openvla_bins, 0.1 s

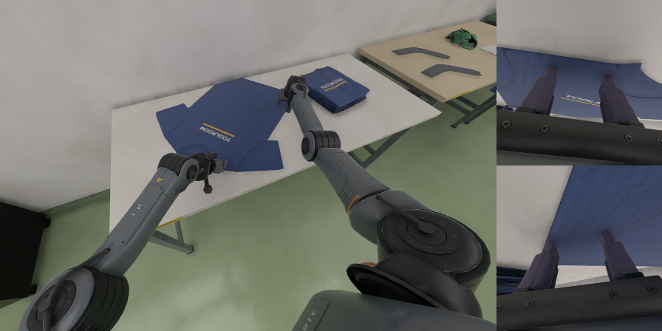R 204 -366 941, -3 -4 100, -100 5 -3, 57. L -131 -12 713, 12 -9 99, -98 -17 10, 56. Base. Head -46 57. Camera 1418, 0 -54 -84

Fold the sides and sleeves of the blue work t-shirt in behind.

128 129 130 128 128 128 155 128 129 129 128 128 128 151 128 128 128 128 128
